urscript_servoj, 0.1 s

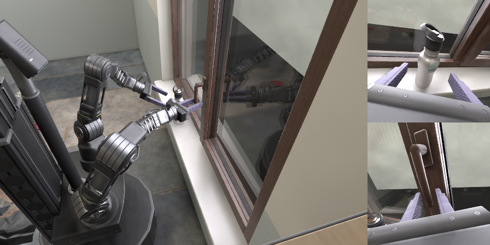R joints -16 23 30 121 -144 46 129, 576 136 769, 90 41 -13, 41 -91 0, 35. L joints -47 26 -108 130 -90 -67 47, 474 402 611, 82 -25 -51, -29 -96 0, 102. Torso joints 135. Camera 255 -744 1516, 20 70 -68, 96 -28 0
servoj([-0.2726, 0.4059, 0.5238, 2.1149, -2.5201, 0.8073, 2.2469]) # right
rq_move(175) # right
servoj([-0.8266, 0.4510, -1.8832, 2.2666, -1.5684, -1.1746, 0.8184]) # left
rq_move(19) # left
set_torso([0.135])

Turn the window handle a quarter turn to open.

servoj([-0.2734, 0.4185, 0.5209, 2.1004, -2.5237, 0.8049, 2.2420]) # right
rq_move(254) # right
servoj([-0.8343, 0.4552, -1.9068, 2.2673, -1.5802, -1.1930, 0.8241]) # left
